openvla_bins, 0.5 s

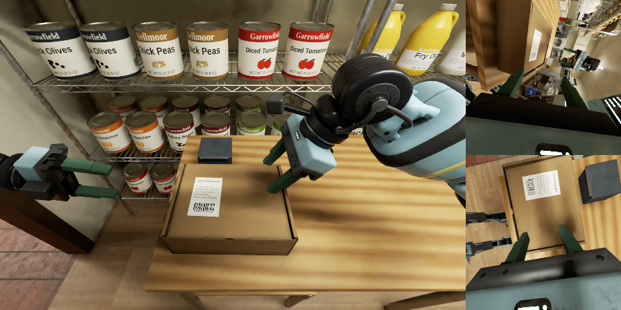R 81 38 372, -43 59 68, 0 -76 65, 60. L -262 58 374, 95 18 25, 31 -67 -67, 75. Base. Head 0 44. Camera 1309, 0 -72 -69

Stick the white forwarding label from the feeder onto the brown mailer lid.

192 117 119 133 111 140 178 118 119 126 140 117 145 194 128 128 128 128 128
